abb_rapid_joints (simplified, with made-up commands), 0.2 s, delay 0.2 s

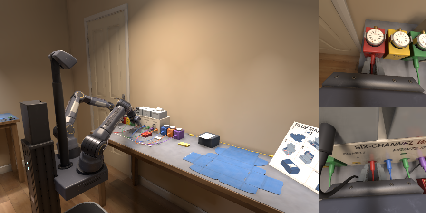R joints -24 63 14 57 -67 49 62, 697 72 46, 64 0 -77, 0 -100 0, 23. L joints 24 41 23 73 -46 31 13, 699 338 47, 63 0 -77, 0 -100 0, 12. Torso joints 370. Base. Camera -456 -1138 560, 75 63 -20, 64 -77 1
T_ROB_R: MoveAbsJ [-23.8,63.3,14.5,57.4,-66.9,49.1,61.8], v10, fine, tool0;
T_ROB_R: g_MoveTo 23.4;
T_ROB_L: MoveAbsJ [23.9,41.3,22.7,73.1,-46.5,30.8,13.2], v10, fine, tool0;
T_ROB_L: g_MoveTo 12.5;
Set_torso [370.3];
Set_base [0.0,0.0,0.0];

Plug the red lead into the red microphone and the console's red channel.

T_ROB_R: MoveAbsJ [-24.1,62.8,14.3,58.1,-66.9,49.1,62.3], v20, fine, tool0;
T_ROB_R: g_MoveTo 23.5;
T_ROB_L: MoveAbsJ [24.0,40.9,22.7,73.7,-46.5,30.5,13.3], v20, fine, tool0;
T_ROB_L: g_MoveTo 24.5;
Set_base [-0.4,-0.1,0.0];
